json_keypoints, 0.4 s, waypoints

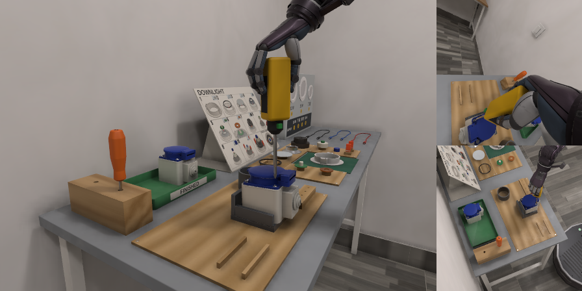R 313 -367 274, -3 -3 -100, 92 39 -4, 38, tips 11 14 105, 18 63 105, 3 66 106, -11 65 103, -23 60 92. Base. Camera 268 138 283, 28 -93 -23, -96 -29 0
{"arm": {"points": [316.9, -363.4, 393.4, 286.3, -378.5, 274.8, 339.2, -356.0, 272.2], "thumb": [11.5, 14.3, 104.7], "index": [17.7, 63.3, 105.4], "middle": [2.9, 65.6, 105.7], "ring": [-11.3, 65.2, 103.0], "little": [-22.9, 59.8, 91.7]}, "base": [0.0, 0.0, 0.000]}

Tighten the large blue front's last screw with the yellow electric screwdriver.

{"arm": {"points": [326.1, -362.5, 410.5, 302.4, -370.6, 291.3, 344.3, -365.4, 290.1], "thumb": [10.3, 35.5, 99.7], "index": [17.4, 52.7, 103.4], "middle": [2.3, 57.5, 104.1], "ring": [-9.7, 60.2, 101.6], "little": [-22.8, 59.7, 91.7]}, "base": [-0.1, 0.0, 0.000]}
